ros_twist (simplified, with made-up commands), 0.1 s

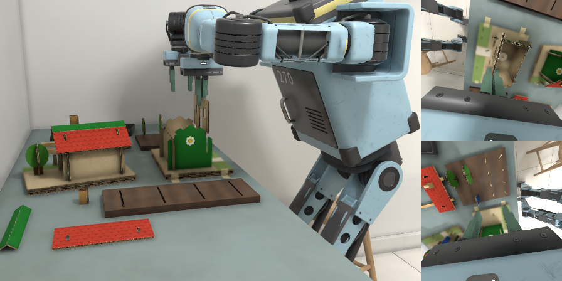R 390 -255 187, -1 -1 -100, -100 0 1, 47. L 385 -19 177, 0 0 -100, 100 1 0, 3. Base. Camera 695 1144 361, -27 -93 -24, -96 28 1

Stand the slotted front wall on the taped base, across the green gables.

right_twist: {linear: {x: 0.000, y: 0.000, z: 0.000}, angular: {x: 0.00, y: 0.00, z: 0.00}}
right_gripper: {position: 0.047}
left_twist: {linear: {x: -0.001, y: -0.004, z: -0.066}, angular: {x: 0.00, y: 0.00, z: 0.00}}
left_gripper: {position: 0.000}
cmd_vel: {linear: {x: 0.000, y: 0.000}, angular: {z: 0.00}}
